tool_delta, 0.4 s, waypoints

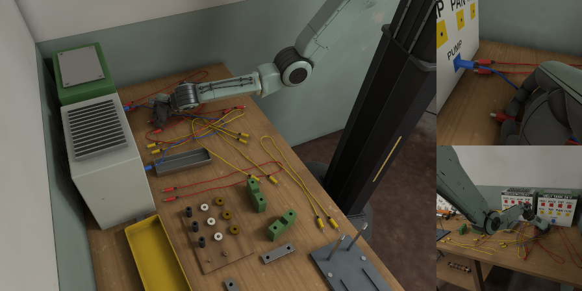R -243 828 872, -43 90 -9, -21 0 98, 0, tips 22 42 128, 25 67 131, 8 52 78, -14 49 70. Base. Camera 827, 0 74 67, 100 1 0

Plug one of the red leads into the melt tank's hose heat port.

R525500442501500496501t501508496i502492495m500502497r500502497 B500500500
